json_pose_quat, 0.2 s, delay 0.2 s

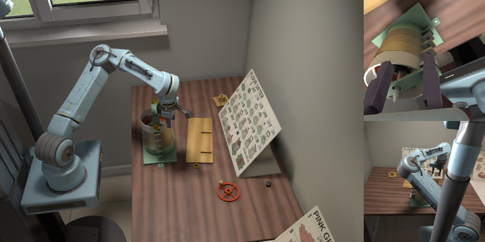R 504 59 239, 0 0 -100, -38 -92 0, 41. Camera 468 -950 1153, 6 74 -67, 99 -12 -4
{"arm": {"position": [0.504, 0.059, 0.239], "rotation": [0.002, 0.981, -0.194, -0.001], "gripper": 0.041}}

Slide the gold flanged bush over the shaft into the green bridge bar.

{"arm": {"position": [0.542, 0.047, 0.192], "rotation": [-0.001, 0.997, 0.079, 0.000]}}
